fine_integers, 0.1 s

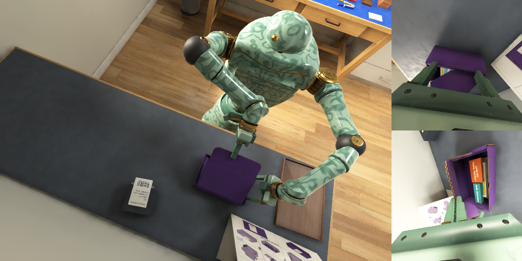R 562 -20 1024, 70 1 -72, -72 1 -70, 2. L 627 129 894, 0 -43 -90, 100 -1 0, 90. Base. Camera 848 -160 1780, -39 -5 -92, -36 93 10
56152,-1987,102399,-17634,17621,-7028,190,62724,12863,89351,19887,19651,-4472,8963,0,0,0

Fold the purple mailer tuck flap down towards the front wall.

56138,-2027,102091,-17258,17276,-7367,0,62895,12629,87389,19979,19568,-4519,8963,1,-2,0
